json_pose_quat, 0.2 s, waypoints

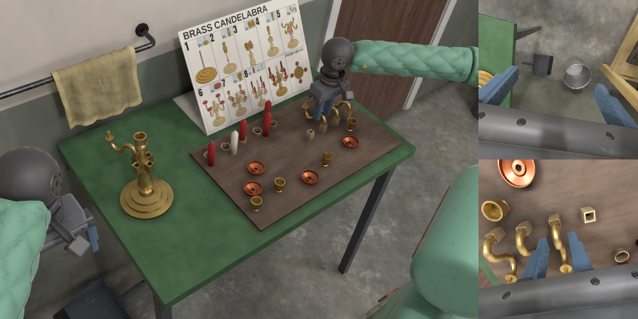R 671 -372 73, 0 0 -100, 1 100 0, 29. L 499 469 301, 0 0 -100, 0 100 0, 110. Base. Camera 21 532 1019, 50 -46 -74, -62 -78 7
{"right": {"position": [0.671, -0.372, 0.073], "rotation": [0.001, 0.005, 1.000, 0.001], "gripper": 0.029}, "left": {"position": [0.499, 0.469, 0.301], "rotation": [0.001, 0.000, -1.000, 0.000], "gripper": 0.110}, "base": [0.000, 0.000, 0.000]}

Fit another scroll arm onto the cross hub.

{"right": {"position": [0.672, -0.372, 0.062], "rotation": [-0.002, 0.006, 1.000, -0.001]}}
